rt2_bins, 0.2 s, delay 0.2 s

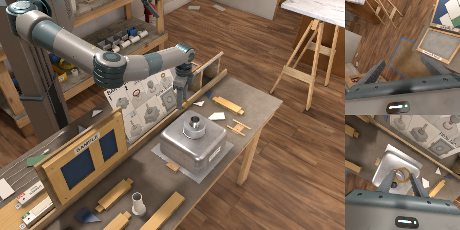R 671 -232 1059, -1 0 -100, 26 96 0, 57. L 492 531 1152, 47 33 -82, 3 -93 -36, 128. Base. Camera 686 -1261 1979, -4 72 -70, 100 6 0

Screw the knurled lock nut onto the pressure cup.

0 139 119 120 129 129 126 161 128 128 128 128 128 128 1 128 128 128
